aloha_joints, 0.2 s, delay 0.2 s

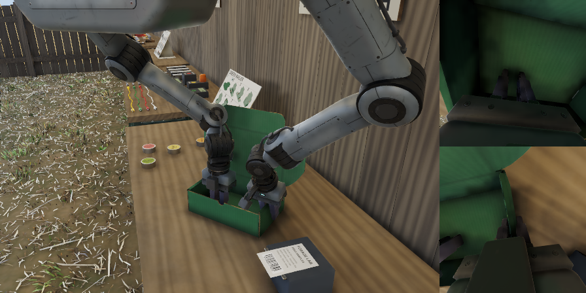R joints 26 36 -90 88 -10 -53 103, 335 -163 35, 34 -3 -94, -9 -100 0, 18. L joints 39 4 -97 56 -49 -35 -53, 327 2 15, 0 0 -100, -9 -100 0, 22. Torso joints 679. Base. Camera -461 -436 611, 80 44 -40, 48 -88 -2
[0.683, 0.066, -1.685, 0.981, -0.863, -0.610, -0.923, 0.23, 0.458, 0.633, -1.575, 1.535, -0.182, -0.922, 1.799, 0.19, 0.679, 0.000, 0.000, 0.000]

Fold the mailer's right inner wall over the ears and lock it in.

[0.675, 0.055, -1.695, 0.945, -0.836, -0.594, -0.944, 0.23, 0.458, 0.643, -1.569, 1.551, -0.192, -0.933, 1.801, 0.00, 0.679, 0.000, 0.000, 0.000]
